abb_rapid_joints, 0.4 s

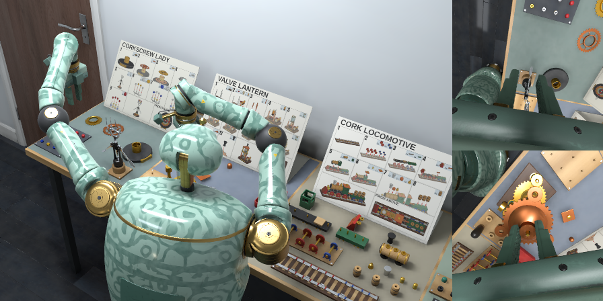R joints 130 -9 -73 78 -121 137 88, 411 110 255, 0 -1 -100, 72 70 0, 23. L joints 152 57 -116 47 163 -154 -53, 516 580 283, -1 0 -100, 97 -26 -1, 28. Torso joints 168. Base. Camera -856 -429 1299, 76 24 -60, 32 -95 2
T_ROB_R: MoveAbsJ [130.3,-9.4,-72.6,78.1,-121.3,136.7,88.2], vmax, fine, tool0;
T_ROB_R: g_MoveTo 23.0;
T_ROB_L: MoveAbsJ [151.8,57.2,-116.0,47.4,163.3,-154.2,-53.2], vmax, fine, tool0;
T_ROB_L: g_MoveTo 27.8;
Set_torso [167.8];
Set_base [0.0,0.0,0.0];

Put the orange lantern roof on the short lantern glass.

T_ROB_R: MoveAbsJ [130.3,-9.4,-72.5,78.1,-121.3,136.7,88.3], vmax, fine, tool0;
T_ROB_R: g_MoveTo 0.0;
Set_base [-4.6,16.4,0.1];
